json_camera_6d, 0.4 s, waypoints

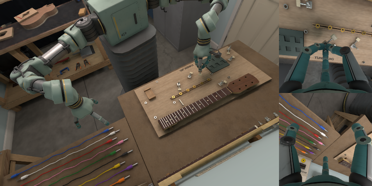R -225 117 652, 17 52 84, 83 -53 16, 142, tips 0 -82 147, 71 41 147, -71 41 147. L 358 -153 775, 23 67 71, -47 71 -52, 3, tips 0 9 146, 8 -5 146, -9 -5 146. Base. Camera 739, -16 -52 -84
{"right": {"position": [-0.225, 0.117, 0.652], "rotation": [-0.531, -0.669, 0.520, 0.831, -0.531, 0.164], "gripper": 0.142, "thumb": [0.000, -0.082, 0.147], "index": [0.071, 0.041, 0.147], "middle": [-0.071, 0.041, 0.147]}, "left": {"position": [0.358, -0.153, 0.775], "rotation": [0.853, 0.214, -0.477, -0.470, 0.713, -0.520], "gripper": 0.003, "thumb": [0.000, 0.009, 0.146], "index": [0.008, -0.005, 0.146], "middle": [-0.009, -0.005, 0.146]}, "base": [0.000, 0.000, 0.000]}

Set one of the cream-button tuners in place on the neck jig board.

{"right": {"position": [-0.224, 0.117, 0.651], "rotation": [-0.531, -0.669, 0.520, 0.831, -0.531, 0.165], "gripper": 0.142, "thumb": [0.000, -0.082, 0.147], "index": [0.071, 0.041, 0.147], "middle": [-0.071, 0.041, 0.147]}, "left": {"position": [0.456, -0.210, 0.797], "rotation": [0.928, -0.207, -0.311, -0.062, 0.735, -0.676], "gripper": 0.000, "thumb": [0.000, 0.003, 0.143], "index": [0.002, 0.001, 0.142], "middle": [-0.001, -0.001, 0.142]}, "base": [0.000, 0.000, 0.000]}
